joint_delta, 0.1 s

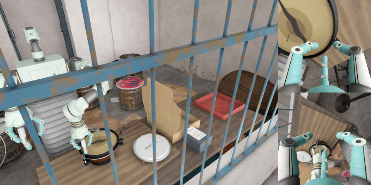R joints 109 21 -98 61 -116 121 5, 611 -163 366, 0 0 -100, -99 11 0, 74, tips 0 -45 146, 39 22 147, -39 22 147. L joints 87 13 -93 75 -125 102 23, 565 36 161, 1 0 -100, 99 -14 1, 45, tips 0 34 148, 25 -14 147, -25 -14 147. Torso joints 385. Base. Camera 1303 -80 822, -74 49 -46, 57 82 -6

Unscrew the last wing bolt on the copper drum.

R500501500500500500500501t500500500i500501500m500501500 L502480495496508500470496t500494499i500500500m501500500 B500500500
